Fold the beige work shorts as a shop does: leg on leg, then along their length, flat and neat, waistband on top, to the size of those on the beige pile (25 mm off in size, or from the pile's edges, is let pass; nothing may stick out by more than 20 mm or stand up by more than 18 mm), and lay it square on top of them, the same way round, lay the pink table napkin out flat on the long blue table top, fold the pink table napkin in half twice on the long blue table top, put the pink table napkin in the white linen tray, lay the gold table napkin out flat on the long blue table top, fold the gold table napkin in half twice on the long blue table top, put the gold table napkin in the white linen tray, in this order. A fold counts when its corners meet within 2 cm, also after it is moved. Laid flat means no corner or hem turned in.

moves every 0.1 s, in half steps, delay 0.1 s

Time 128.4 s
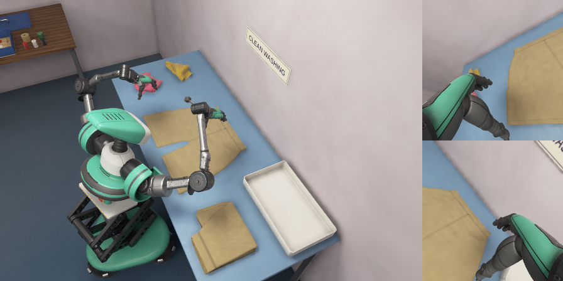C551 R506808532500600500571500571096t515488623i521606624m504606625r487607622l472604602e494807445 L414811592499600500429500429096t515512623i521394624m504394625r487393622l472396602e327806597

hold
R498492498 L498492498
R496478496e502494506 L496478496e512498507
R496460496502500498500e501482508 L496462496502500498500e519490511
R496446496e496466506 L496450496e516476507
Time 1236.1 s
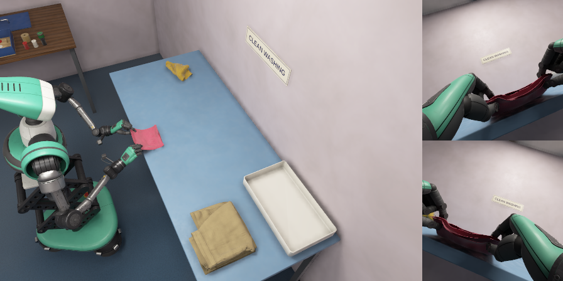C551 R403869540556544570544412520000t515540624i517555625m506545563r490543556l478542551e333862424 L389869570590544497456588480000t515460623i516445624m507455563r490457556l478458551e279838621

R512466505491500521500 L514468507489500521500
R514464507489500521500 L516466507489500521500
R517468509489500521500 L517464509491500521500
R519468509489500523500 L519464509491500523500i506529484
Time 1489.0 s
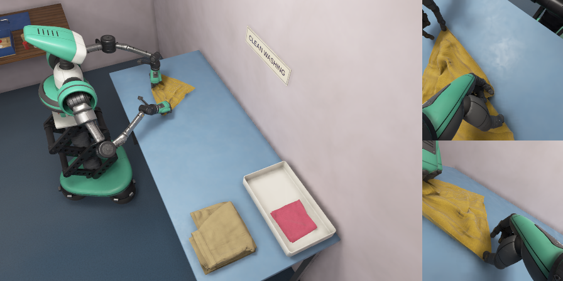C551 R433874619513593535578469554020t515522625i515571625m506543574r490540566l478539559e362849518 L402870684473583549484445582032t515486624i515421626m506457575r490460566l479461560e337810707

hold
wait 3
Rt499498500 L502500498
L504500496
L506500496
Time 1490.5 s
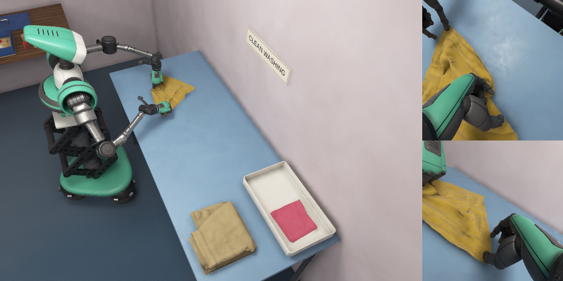C551 R433874619513593535578469554020t515522624i515571625m506543574r490540566l478539559e362849518 L405870683472582549484445582032t515486624i515421626m506457575r490460566l479461560e339810705

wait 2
L500502500
hold
L500504500
hold
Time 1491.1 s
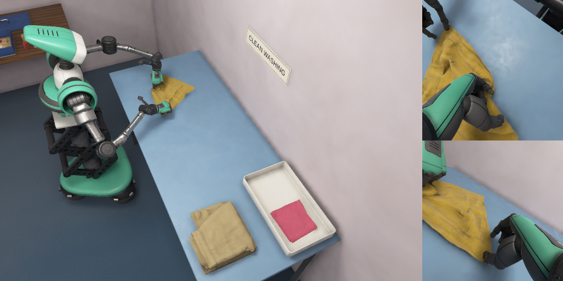C551 R433874619513593535578469554020t515522624i515571625m506543574r490540566l478539559e362849518 L405871683472582549484445582032t515486624i515421626m506457575r490460566l479461560e339810705

Rt500497500 L500504500
hold
hold
hold
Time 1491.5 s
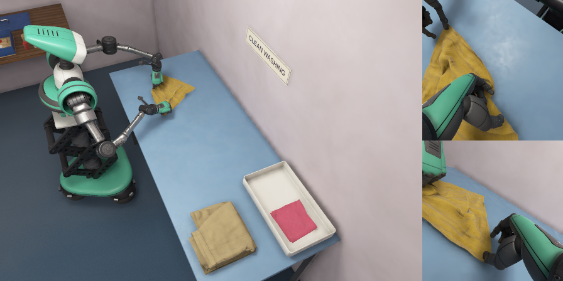C551 R433874619513593535578469554020t515522624i515571625m506543574r490540566l478539559e362849518 L405871683472583549484445582032t515486624i515421626m506457575r490460566l479461560e339810704

Rt499498501
hold
L500502500i500500499
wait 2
Li500499500
L500502500i500499501
Rt499497500
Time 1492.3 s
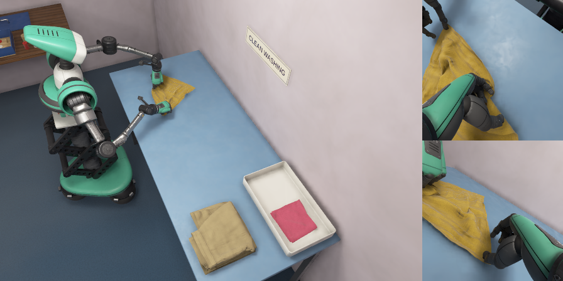C551 R433874619513593535578469554020t515522625i515571625m506543574r490540566l478539559e362849518 L405872683472583549484445582032t515486624i515421625m506457575r490460566l479461560e339811704

hold
hold
hold
L500502500
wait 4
L500502500
Li500498500
hold
hold
L498502500
L496502500i500497499
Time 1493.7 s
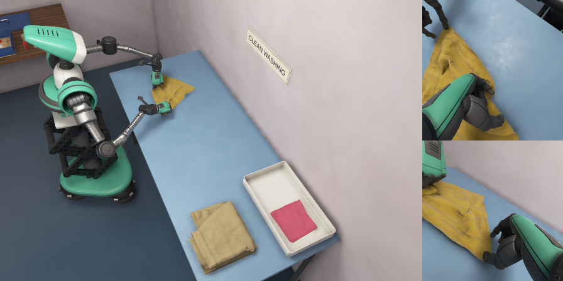C551 R433874619513593535578469554020t515522624i515571625m506543574r490540566l478539559e362849518 L405872683472583549484446582031t515486624i515422626m506457575r490460566l479461560e339811704

L492502499500498500500
L488502497500494500500
L486502495500492500500i500497500
Rt499498500 L484502493500492500500
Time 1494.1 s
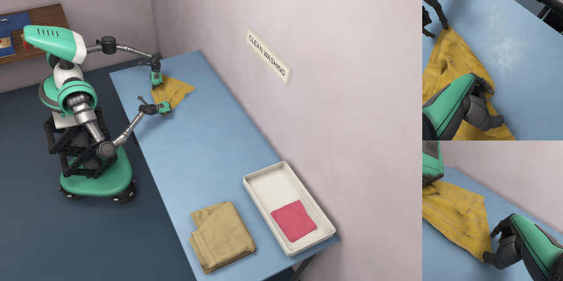C551 R433874619513593535578469554020t515522624i515571625m506543574r490540566l478539559e362849518 L403872682471583548481446582032t515486624i515421624m506457575r490460566l479461560e338811706

L482502493500492500500
L482502493500492500500i500496501
L482502493500492500500
L481502491500492502500i499496501
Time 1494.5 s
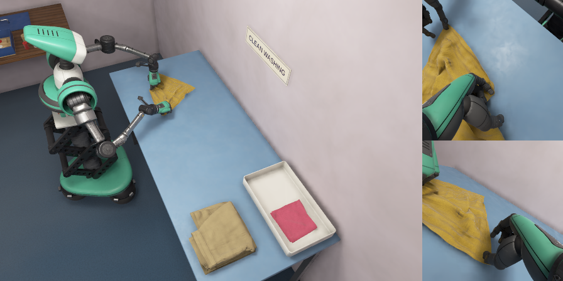C551 R433874619513593535578469554020t515522624i515571625m506543574r490540566l478539559e362849518 L400872681469583547477446581031t515486624i515422624m506457575r490460566l479461560e335812709

L479502491500492502500i499495501
L479502491500492500500
L481504491502490500500
L481504491502490502500
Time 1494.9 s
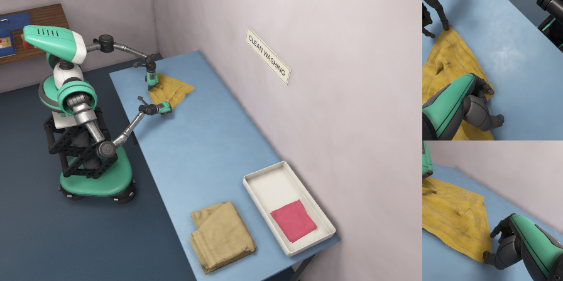C551 R433874619513593535578469554020t515522624i515571625m506543574r490540566l478539559e362849518 L395872679467583544472446579031t515486625i514422626m506457575r490460566l479461560e332812711

L481504491500492502500
L481504491500492502500i501494500
L481504491500492500500
L481502489500492500500
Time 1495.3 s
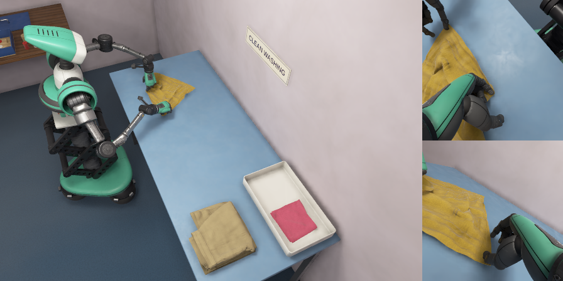C551 R433874619513593535578469554020t515522624i515571625m506543574r490540566l478539559e362849518 L391872677463583542467446577031t515486625i515422625m506457575r490460566l479461560e330812713

L481502489500492502500i500494500
L481504489500492502500
L481504489502490502500
L481502487502490500500
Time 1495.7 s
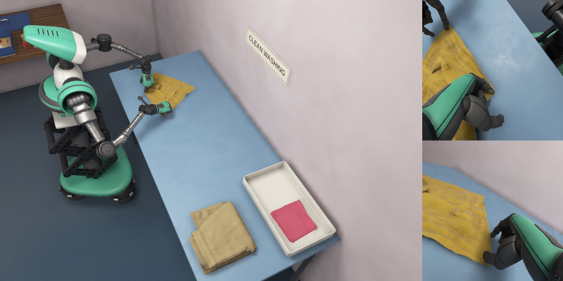C551 R433874619513593535578469554020t515522624i515571625m506543574r490540566l478539559e362849518 L388872674461583540462446575032t515486625i515421625m506457575r490460566l479461560e328813715

L481502487500492500500i500494501
R500502500 L483502489500492502500
L483504487500492502500
L483504487500492502500i500495500
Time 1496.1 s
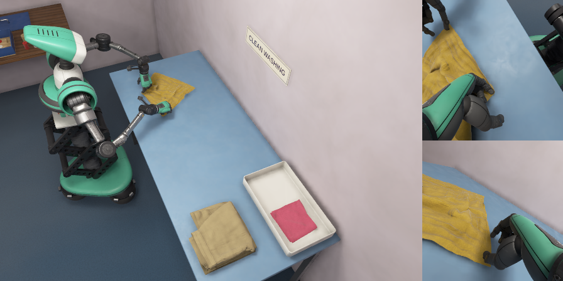C551 R433874619513593535578469554020t515522624i515571625m506543574r490540566l478539559e362849518 L384872672458583537457446573032t515486625i515420626m506457575r490460566l479461560e326813717

L483504487500492500500
L483502487500492500500
Rt499498501 L483502487500492502500
L485502487502492502500
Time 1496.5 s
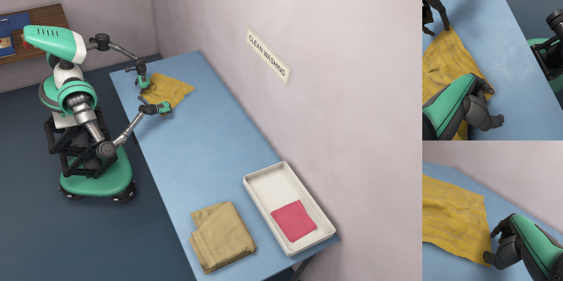C551 R433874619513593535578469554020t515523624i515571625m506543574r490540566l478539559e362849518 L381872669457583535453446570032t515486625i515420626m506457575r490460566l479461560e324814718

L485502487502492502500
L487502487500492500500
L489504489500494500500
L492502493500494502500i500496499
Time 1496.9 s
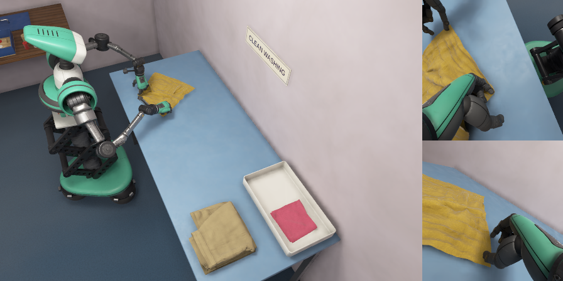C551 R433874619513593535578469554020t515523625i515571625m506543574r490540566l478539559e362849518 L378872666455583532449446567032t515486625i515420626m506457575r490460566l479461560e323814719

L494502494
hold
Li500497500
Rt500497500 Li500498501
hold
L500498500500500500500
Rt499497500 L496492498i500498500
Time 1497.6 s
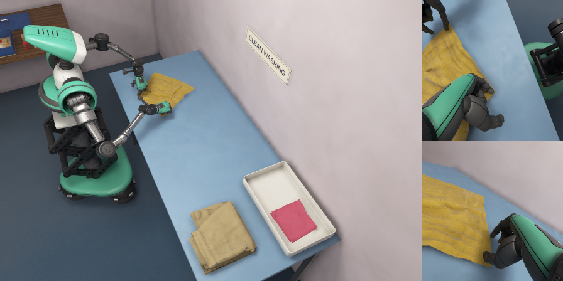C551 R433874619513593535578469554020t515523625i515571625m506543574r490540566l478539559e362849518 L377872665453583531448446566032t515486624i515420625m506457575r490460566l479461560e323815719

L492484499i500499500
Rt499497500 L494472498i500501500
L496466498500496498500t500499500i500503500
L498472502496488496500t500495500i500504500m500500499
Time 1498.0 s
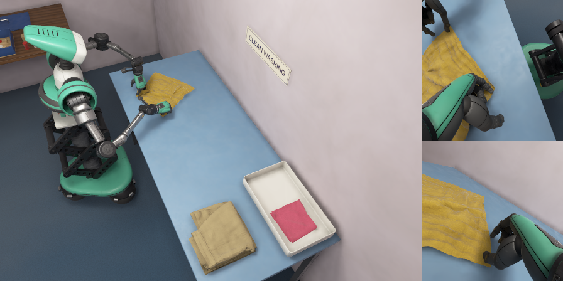C551 R433874619513593535578469554020t515522624i515571625m506543574r490540566l478539559e362849518 L375869665453583531448446566033t515486624i515418626m506457575r490460566l479461560e322813720

L499478508490480493500t500499500i500501500m499500500
L499482512487476491500t500498500i500503500
L499482516487474491500t500493499i501508499m500500498r500500498l500500498
L499482518487472491500t499500500i500501500m501500500r500499500l501500500
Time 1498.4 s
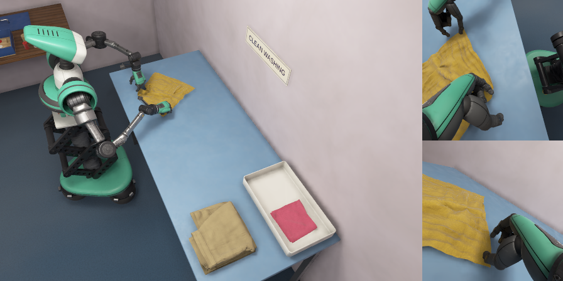C551 R433874619513593535578469554020t515522624i515571625m506543574r490540566l478539559e362849518 L375863666454587521437452562029t515483625i515421626m506457574r490460566l479461560e317812723

L497480520487472491500t500501500i499500500r500500501
L497482522487474491500i500498500m500500501r500500501l500500501
L497482522487474491500t500501500i500501500
L499486522487474491500t500499500
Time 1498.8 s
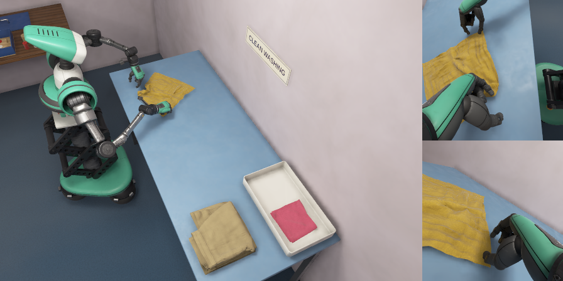C551 R433874619513593535578469554020t515522624i515571625m506543574r490540566l478539559e362849518 L375860668458590506425461553027t515482624i515424625m507457574r490460566l479461559e308812728

L499486522487474491500
L499490520487474491500t500494499i500505499m500500499r500500499l500500499
L499494518489474491500t500499500i500501500m500499500r499500500l501500500
L499498514491476489500t500495499i500505499m500500499r500500499l501500499
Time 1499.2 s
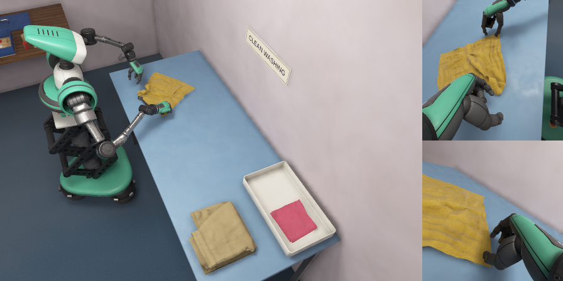C551 R433874619513593535578469554020t515522624i515571625m506543574r490540566l478539559e362849518 L375857672464593490413471541026t515482624i515425625m506457574r490460566l478461560e298812731

L501500514493476484500t500501500i500500501m500500501r500500501l500500501e454490509
Rt499498501 L501500512495474482500t500496500i500504500m500500499r500500499l500500499
L501500512495474482500t500501500i500499500m500500501r500500501l500500501
L501502512495476484500t500501501i500499500
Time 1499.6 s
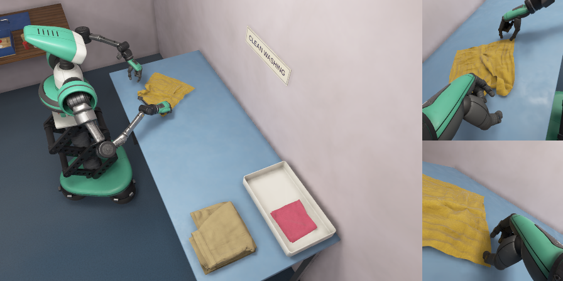C551 R433874619513593535578469554020t515522624i515571625m506543574r490540566l478539559e362849518 L376857675479595477404484523021t515478624i515428625m506457574r490460566l479461559e288811733

L503504512495476484500t500501500i500499500
L505506512497474484500
L505506512497474484500t500498500i500501500
L505506512495476482500t500494499i500505499m500500498r500500498l500500498
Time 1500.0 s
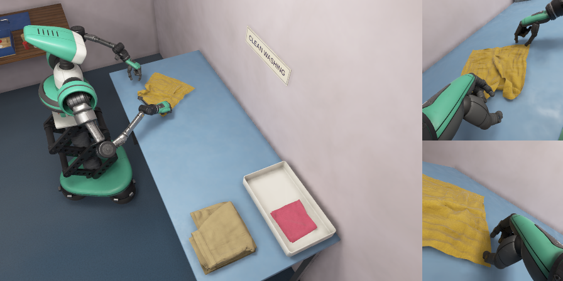C551 R433874619513593535578469554020t515523625i515571625m506543574r490540566l478539559e362849518 L377858678495596471400496505021t515478624i515428625m506457574r490460567l479461560e280810733

Rt499497500 L505508512495476482500t500500501i499500500m500499500r500500499l500500499
L505510512495474482500t500496500i500504500m500500499r500500499
L505510510495476484500t500502501i500499501m500500501r500500501l500500501
L505510508497478486500t500501500
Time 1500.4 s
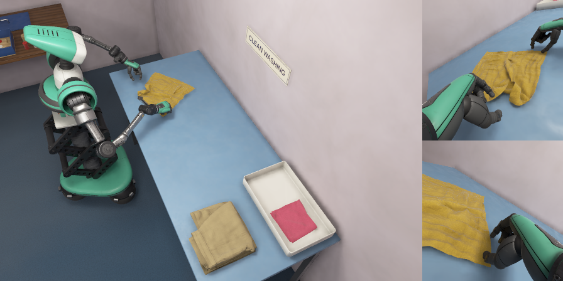C551 R433874619513593535578469554020t515523624i515571625m506543574r490540566l478539559e362849518 L379859680512594469401508487018t515476624i515429625m506456573r490460565l478461559e274810733

L504508506497482488500
L504508504497486490500
L504506504498492494500
L502502502500496498500
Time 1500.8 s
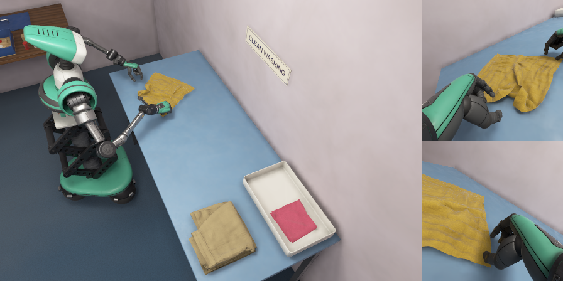C551 R433874619513593535578469554020t515522624i515571625m506543574r490540566l478539559e362849518 L380861681525592469405516473019t515477625i515429626m506457574r490460566l478461560e271811732

hold
hold
L504502494
L507504492502498500500
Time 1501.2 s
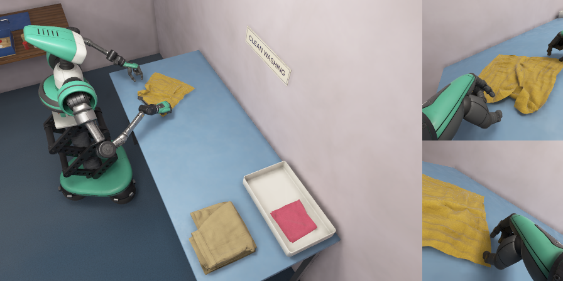C551 R433874619513593535578469554020t515522624i515571625m506543574r490540566l478539559e362849518 L380861682526591469406517472019t515477624i515429626m506457574r490460566l478461560e271812732

L511504487
L513504481504496500500
L517506477506496500500
Rt500497500 L520508473506496500500
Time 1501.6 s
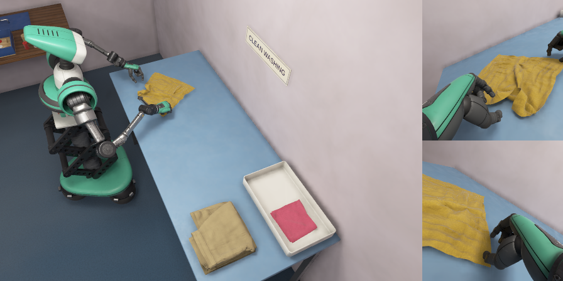C551 R433874619513593535578469554020t515522624i515571625m506543574r490540566l478539559e362849518 L382862679527592471406518470019t515477624i515429626m506457574r490460566l478461560e275814732

L520510473506494500500
L520510473506492500500
R500500500 L520512475508492499500e548522491
Rt499497501 L520514475510494499500
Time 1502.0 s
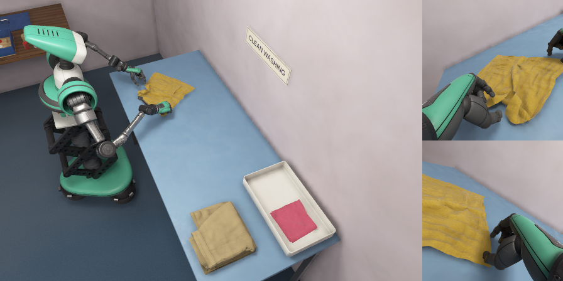C551 R433874619513593535578469554020t515522624i515571625m506543574r490540566l478539559e362849518 L386864674528593476408519467019t515477624i515429626m506457574r490460566l478461560e283820731

R500502500 L519520479506496500500
L515526483
L509526491
L504524496
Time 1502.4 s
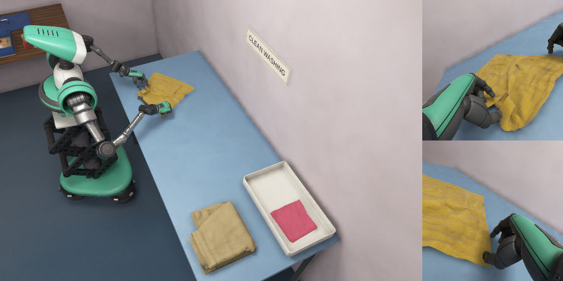C551 R433874619513593535578469554020t515522625i515571625m506543574r490540566l478539559e362849518 L390868669529594481409521465019t515477624i515429626m506457574r490460566l478461560e291825729

L500520498
R500502500 L500514500
hold
L500502500
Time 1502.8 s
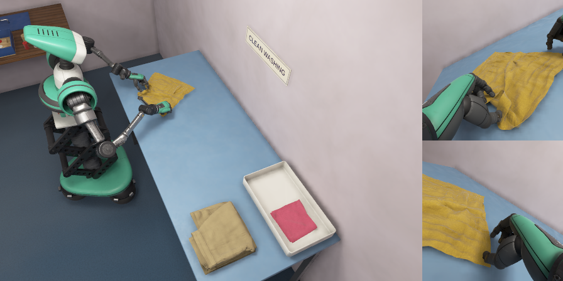C551 R433874619513593535578469554020t515522625i515571625m506543574r490540566l478539559e362848518 L391872669529594481409521465019t515477624i515429626m506457574r490460566l478461560e291827728

hold
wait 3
Rt499498500 L502502500
hold
L500504500
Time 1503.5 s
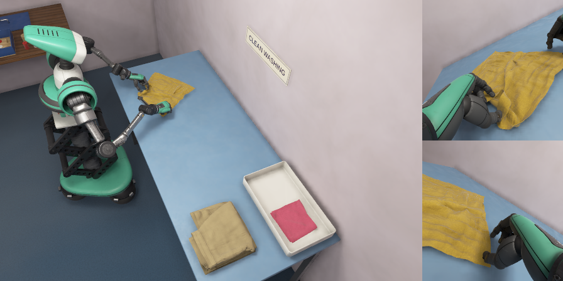C551 R433874619513593535578469554020t515522625i515571625m506543574r490540566l478539559e362848518 L391873669529594481409521465019t515477624i515429626m506457574r490460566l478461560e291827728

hold
L500504500
L500504500
hold
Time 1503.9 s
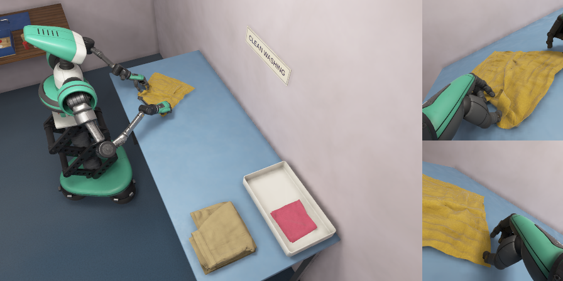C551 R433874619513593535578469554020t515522624i515571625m506543574r490540566l478539559e362849518 L391874669529594481409521465019t515477624i515429626m506457574r490460566l478461560e291827728

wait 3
L500502500
hold
L500504500
L500504500
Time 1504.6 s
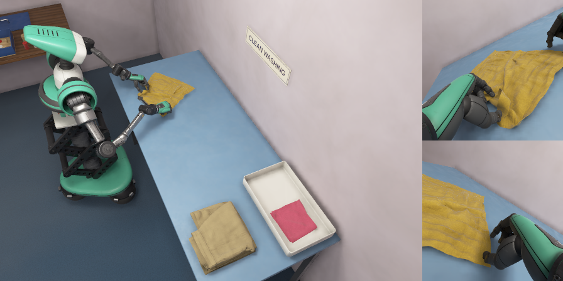C551 R433874619513593535578469554020t515522624i515571625m506543574r490540566l478539559e362849518 L391874669529594481409521465019t515477624i515429626m506457574r490460566l478461560e291828728

L500504500
L500504500
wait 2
L500504500t500501500
L498504500502498500500
L494504500502496500500t499502500
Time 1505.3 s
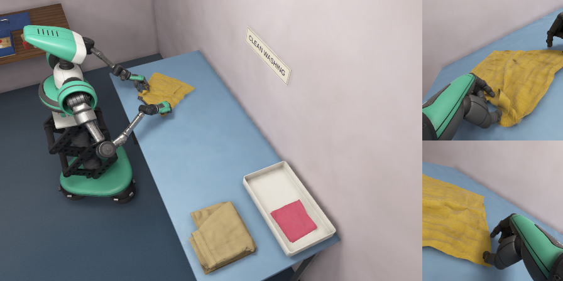C551 R433874619513593535578469554020t515522624i515571625m506543574r490540566l478539559e362849518 L391875669529594481409521465018t515476624i515429626m506457574r490460566l478461560e291828728

L490502501502492500500
L488502503502492500500
L484502501504490500500t498504501
L482502501504490500500t498504501
